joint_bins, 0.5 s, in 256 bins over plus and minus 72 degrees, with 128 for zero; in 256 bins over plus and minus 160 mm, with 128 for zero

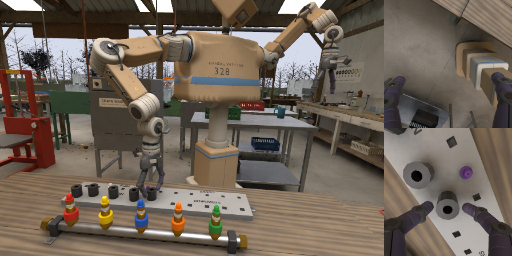R joints 64 66 -117 106 -42 -22 3, 227 -420 894, 0 0 -100, -49 87 0, 43, tips 0 -30 146, 0 30 147. L joints -16 144 19 126 -51 36 -114, 303 359 1261, 0 0 -100, 0 -100 0, 126, tips 0 75 146, 0 -74 147. Torso joints 701. Base. Camera 848 -580 1275, -87 44 -23, 44 90 4

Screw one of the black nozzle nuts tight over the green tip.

127 127 128 126 129 128 127 33 128 136 128 128 120 128 128 128 128 128 128 128 128 255 128 128 128 128 128 128 128 128 128 128
